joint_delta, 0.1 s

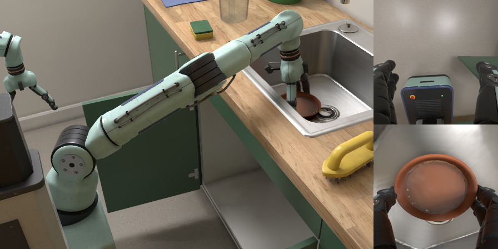R joints -69 -41 -112 54 -90 99 -49, 99 -948 596, -13 -15 -98, 75 -66 0, 140, tips 0 -83 177, 15 78 178, -15 79 178. L joints -37 60 -12 71 -28 71 106, 625 -107 497, 0 0 -100, 0 -100 0, 152, tips 0 92 177, 15 -91 178, -15 -91 178. Torso joints 246. Camera -987 -204 1492, 76 -25 -60, -36 -93 -6

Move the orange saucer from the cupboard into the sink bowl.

R499498499500499499501486t500507502i500494502m500494502 L500500500499500501500500
